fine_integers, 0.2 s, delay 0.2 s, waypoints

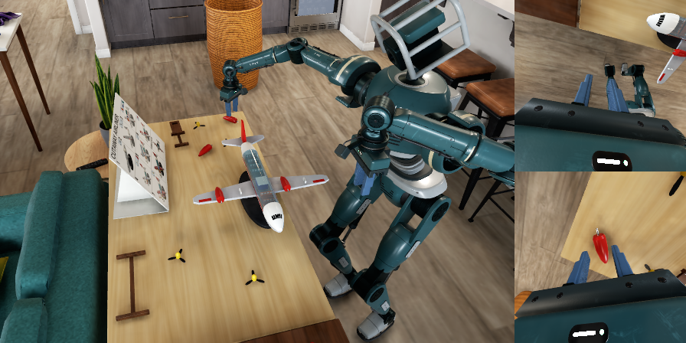R 294 -712 55, 0 1 -100, 88 47 0, 41. L 404 230 377, 1 0 -100, -26 -96 0, 29. Base. Camera 1022 782 1069, -39 -67 -64, -87 50 1
29359,-71244,5543,-16177,-26900,-80,4062,40366,23031,37669,31125,-4174,172,2871,0,0,0

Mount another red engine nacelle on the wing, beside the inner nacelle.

29375,-71246,5073,-16189,-26912,-67,4062,40354,23032,37669,31159,-4046,140,2871,47,44,4
